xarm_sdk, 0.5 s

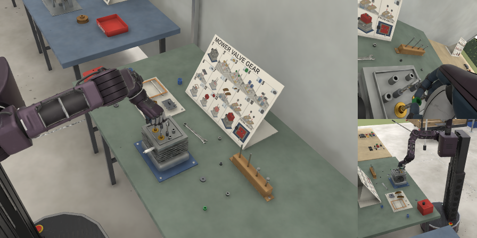R 518 54 167, 1 -7 -100, 76 -65 6, 3, tips 14 27 90, 16 48 91, 5 37 57, -8 35 50, -18 34 45. Base. Camera 349 -833 1080, 20 68 -70, 96 -27 1
arm.set_servo_cartesian([518.2, 54.2, 166.7, 176.7, 2.6, 49.5])
arm.set_gripper_position(34)
arm.move_thumb(14.4, 26.6, 90.2)
arm.move_index(15.9, 47.5, 91.5)
arm.move_middle(5.4, 37.1, 56.5)
arm.move_ring(-8.0, 34.5, 50.3)
arm.move_little(-17.9, 33.6, 45.5)
base.move(0.0, 0.0, 0.0)

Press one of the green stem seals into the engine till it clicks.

arm.set_servo_cartesian([518.1, 54.1, 161.4, 176.7, 2.6, 49.5])
arm.set_gripper_position(0)
arm.move_thumb(14.7, 29.5, 89.1)
arm.move_index(15.8, 44.0, 90.1)
arm.move_middle(5.3, 37.4, 56.4)
arm.move_ring(-8.1, 35.3, 50.3)
arm.move_little(-17.7, 33.6, 45.5)
base.move(0.0, 0.1, 0.0)
